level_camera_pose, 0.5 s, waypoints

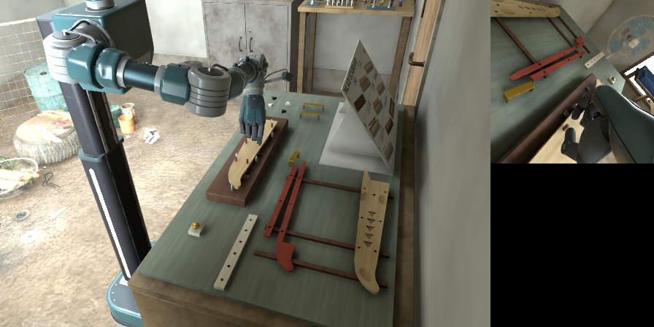R 15 623 974, 0 100 0, -4 0 -100, 6, tips 18 32 107, 18 62 108, 7 44 74, -10 40 66, -21 39 59. Base. Camera 700, -3 59 81, 100 4 0
R504656493500600500496500400006t500500500i500500500m500500500r500500500l500500500 B500500500

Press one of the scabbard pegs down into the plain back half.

R503661494500600500496500400006
